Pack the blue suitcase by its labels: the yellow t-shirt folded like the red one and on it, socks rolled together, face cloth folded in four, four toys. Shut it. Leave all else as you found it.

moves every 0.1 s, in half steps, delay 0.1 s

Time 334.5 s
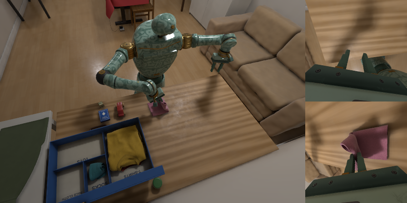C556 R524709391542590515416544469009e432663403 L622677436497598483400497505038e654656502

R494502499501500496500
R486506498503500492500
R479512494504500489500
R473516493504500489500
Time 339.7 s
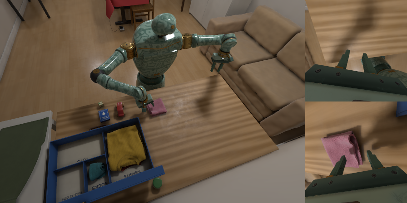C556 R503721385528595510410530468063e422666408 L622677436497598483400497505038e654656502

R502510502500500500500
hold
hold
hold
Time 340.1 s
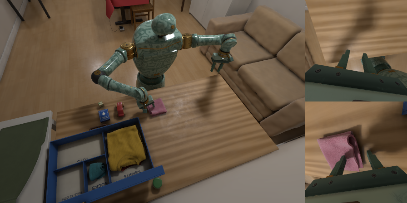C556 R504725385527596510410529468063e422667407 L622677436497598483400497505038e654656502

R500500500
R502502500
R502504502
R502506502
R502506502
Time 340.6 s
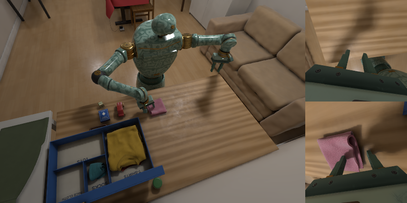C556 R504726385527596510410529468063e422668407 L622677436497598483400497505038e654656502

R502506502
hold
hold
R502504502502500498495
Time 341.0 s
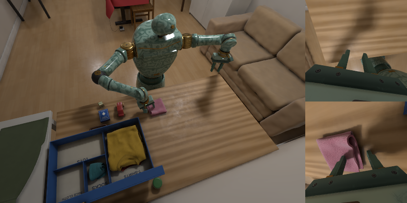C556 R504726385527596509410529468063e423668407 L622677436497598483400497505038e654656502

R504504503
R506502503500498498496
R508502503
R508500503500500500495
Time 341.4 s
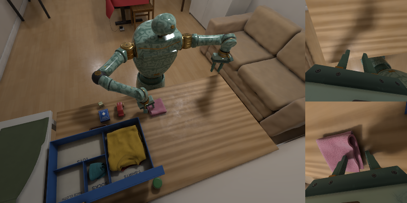C556 R505726386527596510410529468055e423668407 L622677436497598483400497505038e654656502

R508500503
R506500503500500498496
R506500503
R506502503500500500496
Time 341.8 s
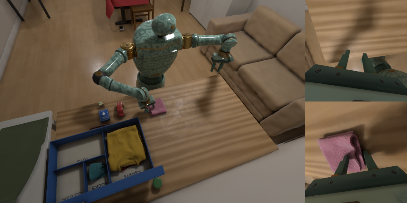C556 R506727386527596510410529468046e424668406 L622677436497598483400497505038e654656502

R506502503
R506504503500500500494
R506504503
R506502503500500500496
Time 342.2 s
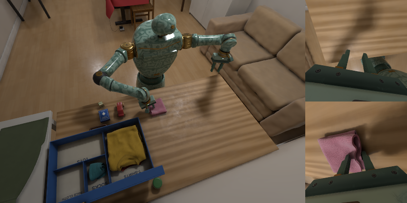C556 R507727386527596510410529468036e425668406 L622677436497598483400497505038e654656502

R508500503
R506500503500500500495
R506502503
R504502503
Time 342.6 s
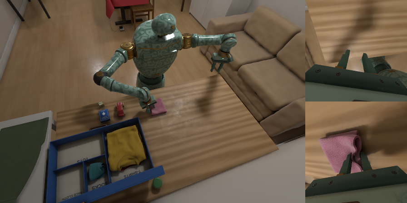C556 R509727387527596510410529468027e426669406 L622677436497598483400497505038e654656502

R504502503
R502502502500500500492
hold
R498504502500500500492
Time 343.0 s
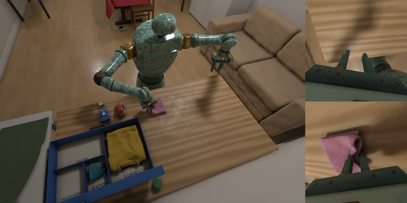C556 R509727387528596510410529468020e426669405 L622677436497598483400497505038e654656502

hold
R500506500500500502494
hold
hold
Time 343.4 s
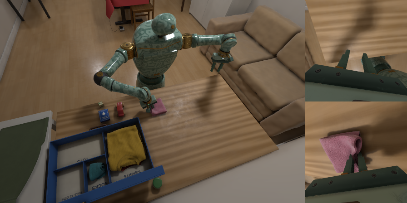C556 R509727387528595510410530468012e426669405 L622677436497598483400497505038e654656502

R498506500
R498506502500500500495
hold
hold
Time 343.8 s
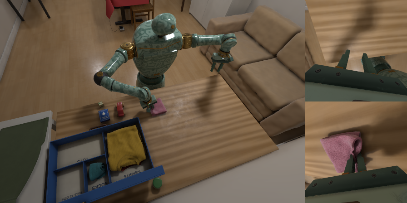C556 R510727387528595510410530468009e426669405 L622677436497598483400497505038e654656502

hold
R498498500500500500495
R498488500502500498500
R502478500503500494500
R506470503504500491500
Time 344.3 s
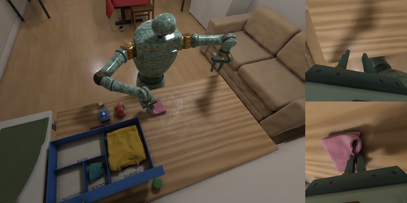C556 R509726387529595510410531468008e425668406 L622677436497598483400497505038e654656502

R509466506504500491500
R511466504504500491500
R509472504502500490500
R508480503501500492500
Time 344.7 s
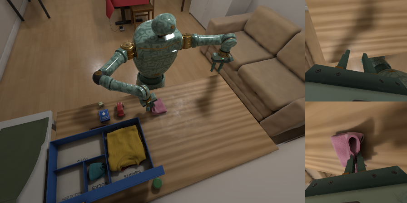C556 R511719388535593513412537469008e424667406 L622677436497598483400497505038e654656502

hold
hold
hold
hold
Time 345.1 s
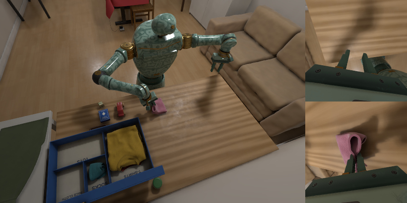C556 R512717388537592514414540469008e424667407 L622677436497598483400497505038e654656502

hold
R508490503500500502500
R515478505499500504500
R523466506497500508500
R527460507496500509500
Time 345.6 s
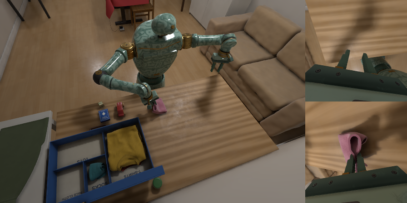C556 R514714389535593513413537469008e426666406 L622677436497598483400497505038e654656502

R524454504496500513500
R516450501496502513500
R509450497496512509500
R501452492499524508500
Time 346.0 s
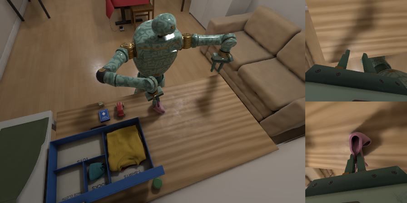C556 R519705389527596509409528469008e433659403 L622677436497598483400497505038e654656502

R499452486499532506500
R498452477499534506500
R493454472497532504500
R489456470497530504500
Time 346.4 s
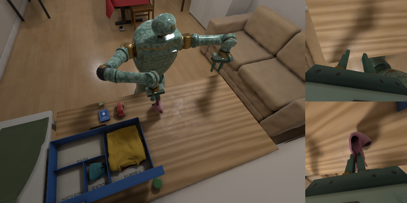C556 R518695385524597503403524490007e436653403 L622677436497598483400497505038e654656502

R486458465499528504500
R486462465499526504500
R487472471499520504500
R489480482497514504500
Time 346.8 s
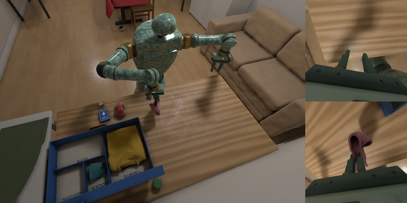C556 R516687378522598497403522509007e437648404 L622677436497598483400497505038e654656502

R494490491498508502500
hold
R500500500500502500500
R500498502
